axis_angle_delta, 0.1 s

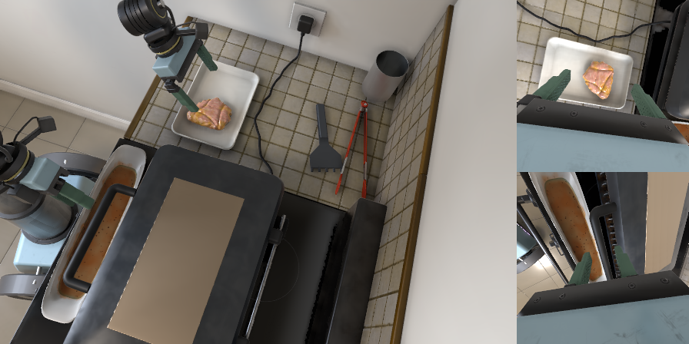R 355 -152 145, 52 -14 -85, 81 -23 53, 42. L 558 147 118, 51 -14 -85, -27 -96 0, 110. Camera 646 -389 883, 6 40 -92, 100 4 8

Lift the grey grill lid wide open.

right position: 0.0 0.0 0.0; rotation: 0.93 0.26 -0.24 0.2
left position: 0.0 0.0 0.1; rotation: -0.11 -0.17 0.98 0.1
